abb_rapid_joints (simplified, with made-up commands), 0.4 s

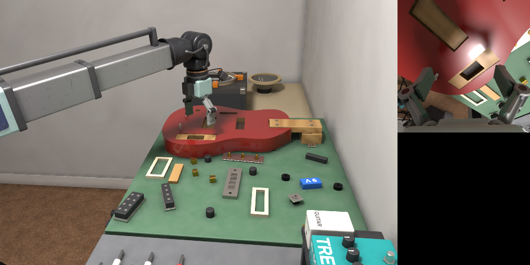R joints 42 94 151 193 0 -94 1, 646 -537 92, 0 0 -100, -68 -73 0, 96. Torso joints 621. Base. Camera -322 -708 526, 88 16 -44, 16 -99 -5
MoveAbsJ [42.0,94.2,151.2,192.5,-0.1,-94.0,1.1], v10, fine, tool0;
g_MoveTo 95.8;
Set_torso [621.1];
Set_base [0.0,0.0,0.0];

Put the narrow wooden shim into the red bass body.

MoveAbsJ [43.1,94.3,136.8,177.6,-0.1,-94.1,21.3], v150, fine, tool0;
